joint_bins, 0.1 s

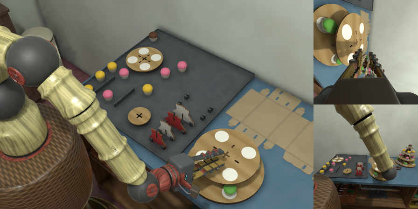R joints 77 -2 81 70 -80 -59 -67, 387 -511 966, 91 -19 -36, 39 9 92, 22. Torso joints 250. Base. Camera -144 -846 1899, 45 50 -74, 68 -73 -7

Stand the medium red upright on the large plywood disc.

117 112 129 139 140 149 124 42 128 128 128 128
